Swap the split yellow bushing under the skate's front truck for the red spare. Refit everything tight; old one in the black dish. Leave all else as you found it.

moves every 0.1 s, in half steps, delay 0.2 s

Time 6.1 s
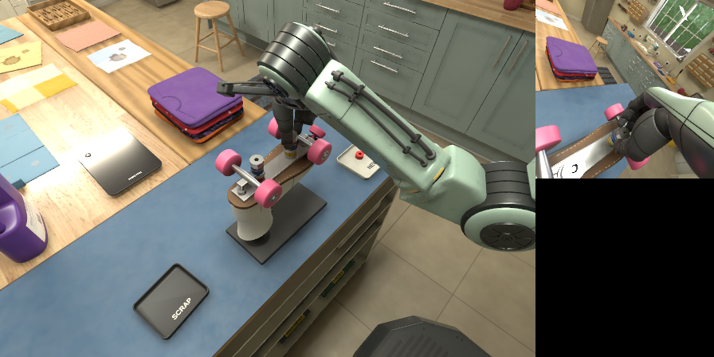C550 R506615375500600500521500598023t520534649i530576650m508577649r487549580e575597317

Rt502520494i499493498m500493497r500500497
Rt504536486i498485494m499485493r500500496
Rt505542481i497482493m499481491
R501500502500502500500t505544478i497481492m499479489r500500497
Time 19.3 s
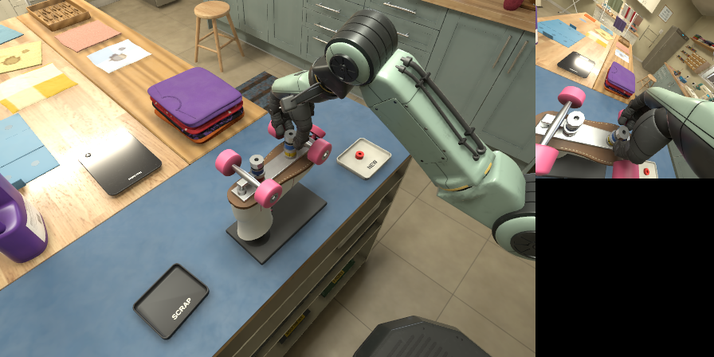C550 R506614375499600500468500595032t519530648i531582650m508581650r487548579e587602316

R499500498500566497500t500504500i500495500m500496500
R499500498500550497500m500495500
R500500500500528497500t500504500i500495500m500495500
Rt500504500i500496500m500496500
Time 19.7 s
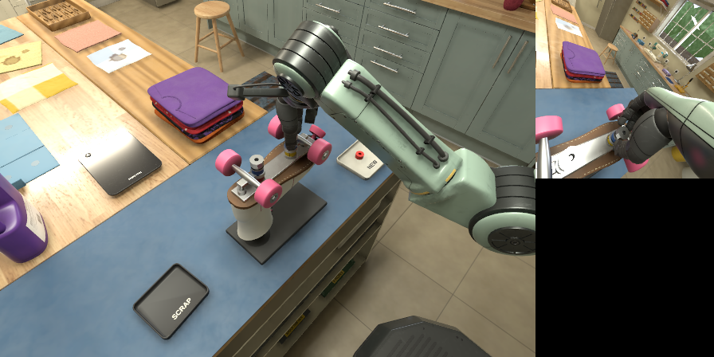C550 R506614375500600500518500598026t519533648i531578650m508578650r487548579e576598317

R502500499500500500500t500499500i500499500m501500500
R500500500500500500500t501508498i499496499m500497499r500500499
R500500500t502520494i499491497m499492496r500500497
Rr500500496
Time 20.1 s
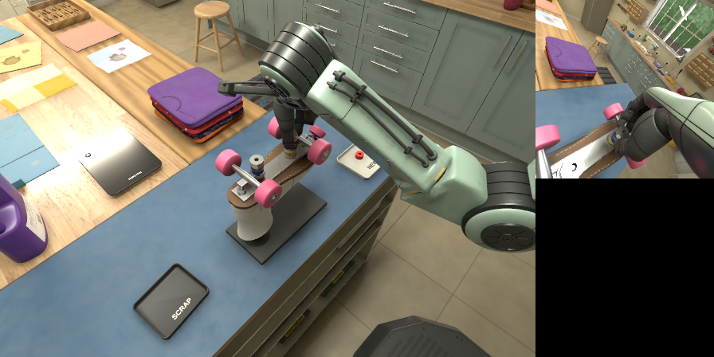C550 R506614375500600500522500598021t520535648i531575650m508575650r487548579e575597317

R500500500500486500500i499492497m500492497
R501498502500468500500t501521493i498491496m500492496r500500497
R501498502498448501500i498490496m500491496r500500497
R501500502498430501500t502523492r500500497
